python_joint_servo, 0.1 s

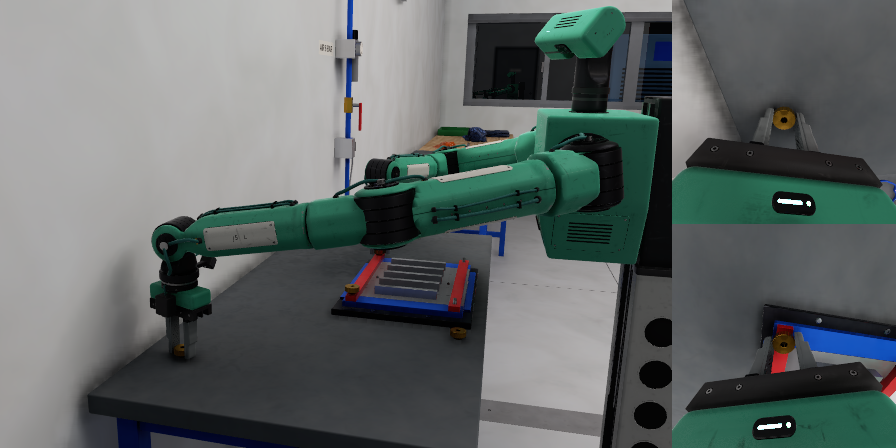R joints 72 41 -79 112 77 -93 140, 527 -159 907, 0 0 -100, -95 -32 0, 31. L joints 81 35 -92 35 92 -80 -109, 779 480 867, 1 -1 -100, -94 33 -1, 30. Torso joints 631. Base. Camera 251 1453 1356, 23 -95 -23, -97 -24 1
right.servo_j([1.257, 0.719, -1.383, 1.952, 1.339, -1.628, 2.443])
right.gripper.move(0.031)
left.servo_j([1.422, 0.603, -1.601, 0.603, 1.601, -1.390, -1.910])
left.gripper.move(0.030)
torso.move(0.631)
base.move(0.000, 0.000, 0.000)

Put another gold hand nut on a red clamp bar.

right.servo_j([1.246, 0.720, -1.370, 1.954, 1.334, -1.638, 2.580])
right.gripper.move(0.018)
left.servo_j([1.423, 0.604, -1.601, 0.606, 1.601, -1.391, -1.908])
left.gripper.move(0.017)
